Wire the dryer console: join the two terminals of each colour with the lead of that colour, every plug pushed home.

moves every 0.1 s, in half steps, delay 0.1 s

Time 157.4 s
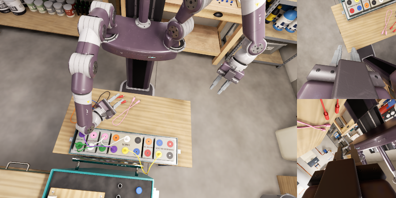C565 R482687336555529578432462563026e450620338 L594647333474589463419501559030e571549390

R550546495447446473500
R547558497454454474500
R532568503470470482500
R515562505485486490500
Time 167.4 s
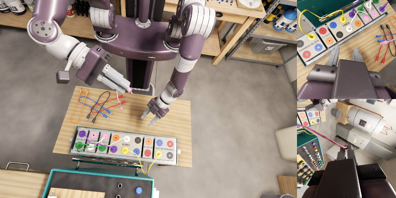C565 R494596302583543464555424535011e454549388 L515686304453578459433500575044e546575352

L462506547501502501500
L440508562504502502500
L424508568507504502500
L416510568507506502500
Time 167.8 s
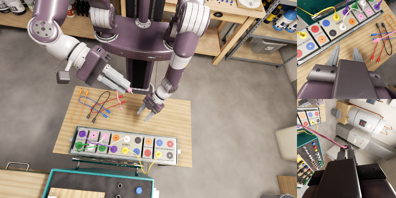C565 R494596302583543464555424535011e454549388 L508687312453578460434498575044e540575355

L414510561504508502500
L424508541501508501500
L438504522
L464502509
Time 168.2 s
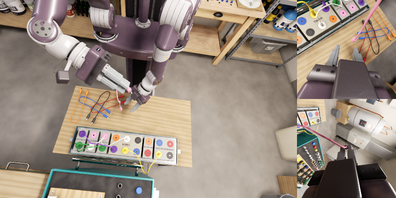C565 R494596302583543464555424535011e454549388 L491690324451580465437496578044e527576360

hold
hold
L501498501
L499498501
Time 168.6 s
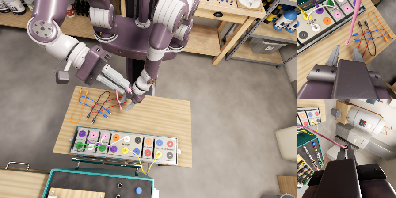C565 R494596302583543464555424535011e454549388 L486690325450580465438496578044e524577361

L488500490
L477500478
L482500484
L493498496500502500460
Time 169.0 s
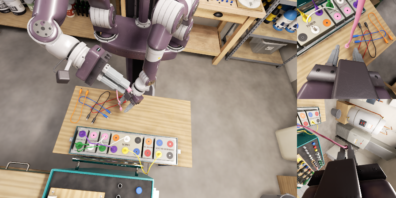C565 R494596302583543464555424535011e454549388 L483690323450580465438495578044e523578360

L500498503500500500460
L503496503499500501471
hold
R497502503 L501494501
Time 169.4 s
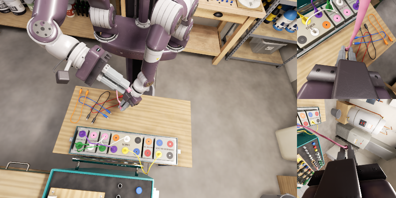C565 R494596302583543464555424535011e454549388 L482690322450579465438495579012e523578360

R476520503503504500500 L503464503499498501500
R449544504510508499500 L500428500496494504500
R422564507526522498500 L488398484488490511500
R405580507544536497500 L473386459482486516500
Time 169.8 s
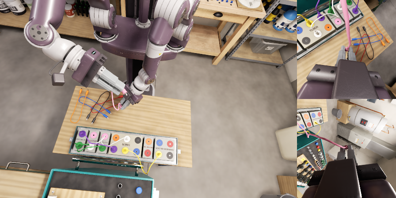C565 R488601302582544463555423531011e452550387 L483683322449578463437496577012e525572364

R399584504554548496500 L455408425478488515500
R400586501557554496500 L440444397480492511500
R401586497555556495500 L436492387490492504500
R405582498550556495500 L440534395500490494500
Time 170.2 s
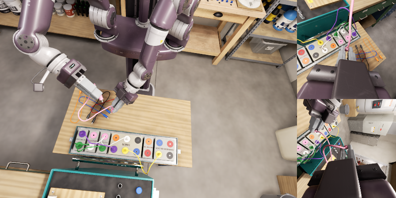C565 R467618303571555456554417483011e446552384 L473664307446567449431499572012e526567368

R409580500548558493500 L455576419513484485500
R412576503546558490500 L471604448523478481500
R424572500539552491500 L485608475522480485500
R439564496533544491500 L496596490515486489500
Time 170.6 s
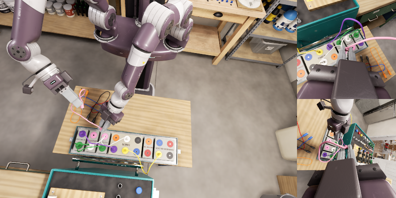C565 R446636303556567452530429436011e439556380 L462679289458576450423500564012e514583355

R458556493527538491500 L503578497507494493500
R475546491521530494500 L504562502
R489526494511518498500 L504536504
L503512503
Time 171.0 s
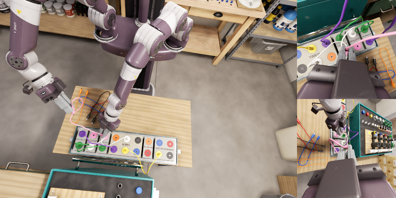C565 R436649301548573452505443418011e434561374 L461697287465582454420500560012e510598352

hold
R503496503500500500500
hold
hold
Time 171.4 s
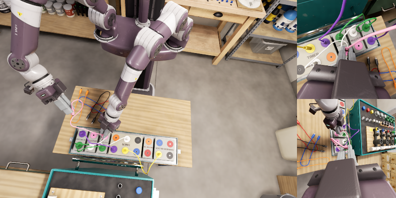C565 R435650301547574452502444417011e433561374 L461698287465581453420500560012e510600352

hold
hold
R504496502
hold
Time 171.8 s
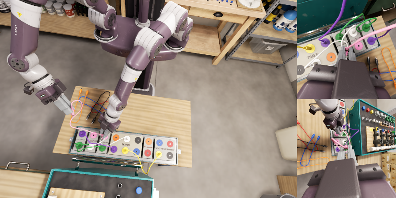C565 R435650300547574452502444417011e433561373 L461699287465581453420500560012e510600352

hold
hold
L504512507
L507524510
L505522509
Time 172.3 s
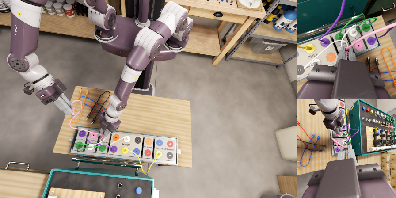C565 R435650300547574452502444417011e434561373 L462700287465582454420500560012e511601352

L504512504
L503508503
L501508501
L500508503
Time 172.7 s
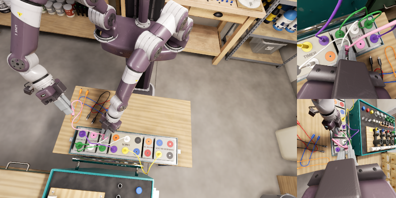C565 R435650300547574452502444417011e434561373 L462703288465581453420500560012e511605353

L501506501
L501506501
hold
hold
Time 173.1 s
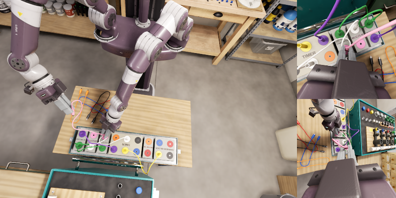C565 R436650300547574452502444417011e434561373 L462704288465581453420500560012e511606353

hold
L501508501
L501514501
L501518501
L501520501
L501524501
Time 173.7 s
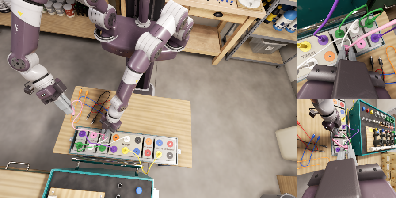C565 R436650301547574452502444417011e433561373 L462705288465581453420500560012e511607353

L501528501
L501532501
L501534501
L503538503
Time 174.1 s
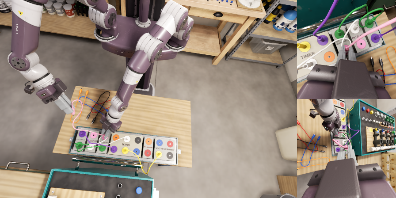C565 R436650301547574452502444417011e433561373 L462705288464580452420500560012e512609354

L503544503
L499502496500500500500
hold
L499496496501500499500
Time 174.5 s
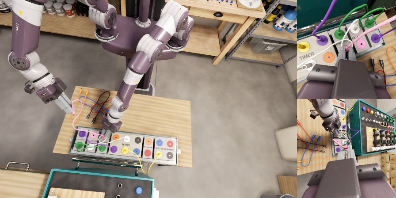C565 R436650301547574452502444417011e433562373 L462706288463579451420500560012e512610354

hold
hold
hold
hold
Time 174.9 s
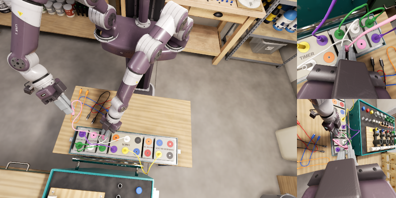C565 R436650301547574452502444417011e434561373 L462706288464580452420500560012e512609354

L500494497
hold
hold
L501498501500500500500
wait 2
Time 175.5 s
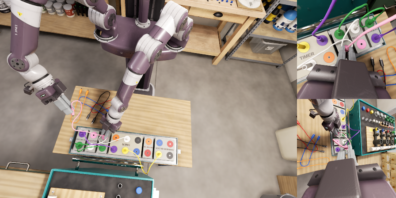C565 R435650300547574452502444417011e434561373 L462706288464580452420500560012e512609354

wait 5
L501498501500500500519
hold
hold
hold
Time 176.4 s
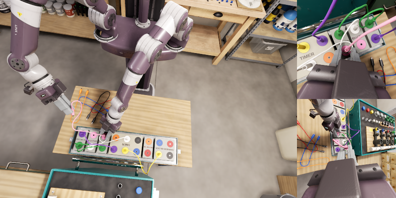C565 R435650300547574452502444417011e434561373 L462706288464580452420500560031e512609354

L504492504
L511470512
L518444522499500501500
L527420532
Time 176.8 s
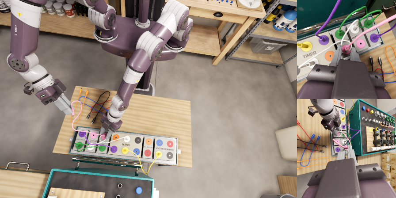C565 R435650300547574452502445417011e434561373 L463702289464580452420500560031e512606354

L537404542
L546398547497500500500
L555400547496502498500
L568410543494504500500
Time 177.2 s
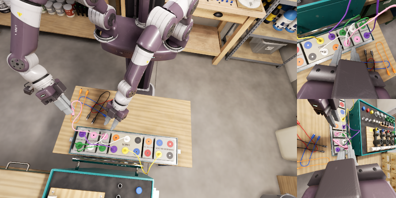C565 R435650300547574452502445417011e434561373 L471682297463579450420500560031e520588363

L579424538491506503500
L589438534489506502500
L599452533490506501500
L611464531491508503500
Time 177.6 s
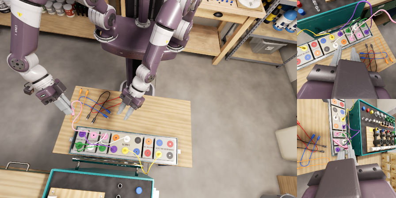C565 R435650300547574452502445417011e433561373 L489666304460574446423504563031e532570373

L619472528494510505500
L622478528497508506500
L622482531500508506500
L618482532501508504500
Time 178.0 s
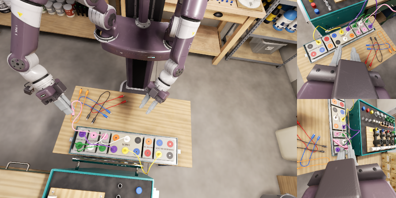C565 R436650300547574452502444417011e433561373 L514660310453570447427503568031e546561377

R506502500501502499500 L616482534504506502500
R523518487506508495500 L616482534508502500500
R539538472513518488500 L619482537511500498500
R544566465526532478500 L623482538514498492500
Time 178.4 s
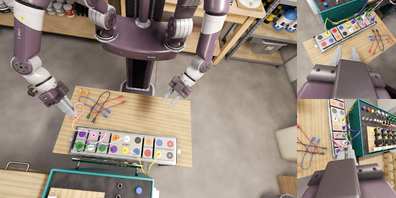C565 R439653298547574452497447415011e434562372 L539656317450571451429499571031e558556380

R539590466538544473500 L627480540516494488500
R528604474545550478500 L629480541518488484500
R515612484547550483500 L630480543520486481500
R505614490546550487500 L630480543521486478500
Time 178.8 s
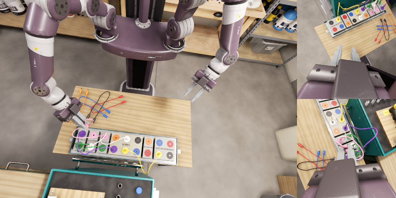C565 R446673291547579460462477411011e435574359 L566652325459580457426497567031e566551386

R500610494539544489500 L626480538518486481500
R500594497521526494500 L609482532512490486500
R500574500507510499500 L583486524506494492500
R499540501 L545494516
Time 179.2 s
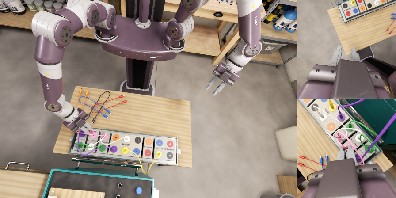C565 R447695289544584467440500420011e434590348 L590648332471588463420499561031e570550389

L515498508
hold
hold
hold
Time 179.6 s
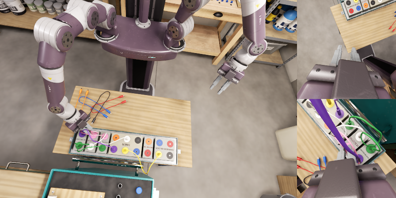C565 R446698289543584467439500421011e434594346 L594648333472589463420500560031e572550390

R500498503
R497498503
hold
hold
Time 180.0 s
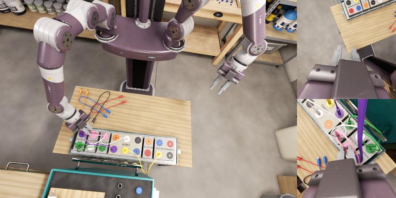C565 R446698289543584467439500421011e434594346 L594648333472589463420500560031e572550390

hold
hold
hold
R500500503
R499504499
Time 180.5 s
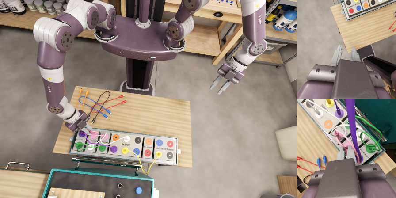C565 R446698289543584467439500421011e434594346 L594648333472589463420500560031e572550390

R497508497
R499510499
R500508500
R499508501
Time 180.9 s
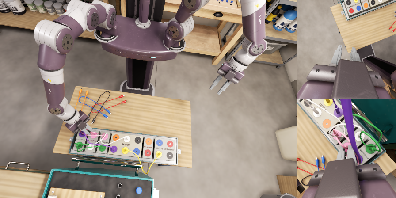C565 R446701288543584467439500421011e433595346 L594648333472589463420500560031e572550389

R500508503
R500506503
R501504501
R501504501
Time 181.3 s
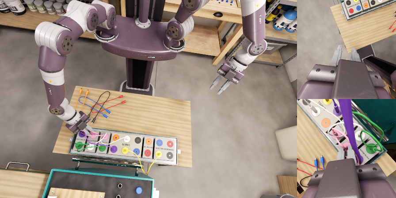C565 R446702289543584467439500421011e433597345 L594648333472589463420500560031e572550390

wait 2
R501506501
R501510501
R501512501
R501516501
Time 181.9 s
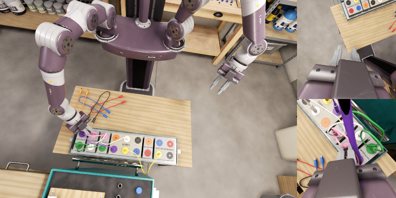C565 R446702289543584467439500421011e433598345 L594648333472589463420500560031e572550389

R501520501
R501524501
R501526501
R501526501
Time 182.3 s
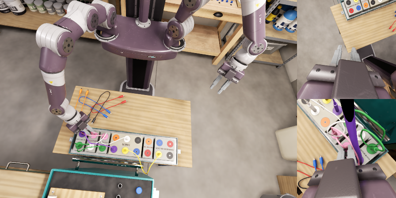C565 R446704289544583466439499421011e433599345 L594648333472589463420500560031e572550389

R501530501
R500534503
R499502499503500500500
R497502500504500502500
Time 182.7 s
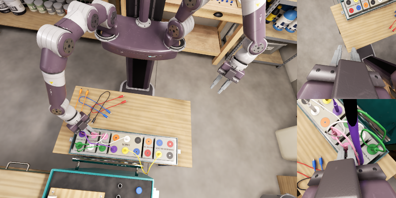C565 R446704288545582465439499420011e432600344 L595648334472589463420500560031e572550389

hold
hold
hold
hold
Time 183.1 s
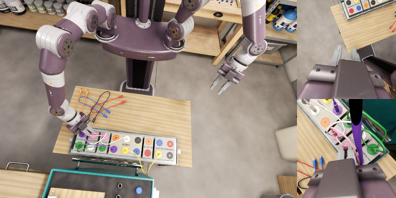C565 R446704288545583467440500420011e432600344 L594648333472589463420500560031e572550389

R498500504501502504500
hold
R498498504501500501500
hold
